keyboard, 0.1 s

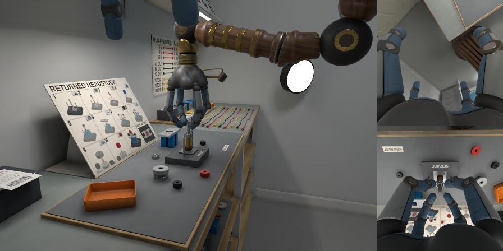R 0 181 829, 1 100 0, -90 1 -44, 37, tips 0 -28 179, 29 0 179, 0 28 179, -28 0 179. L -112 -47 249, 0 100 0, 15 0 99, 195, tips 0 110 179, 110 0 179, 0 -110 179, -110 0 179. Base. Camera 322, 0 23 97, 100 0 0

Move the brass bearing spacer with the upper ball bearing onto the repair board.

R> f12
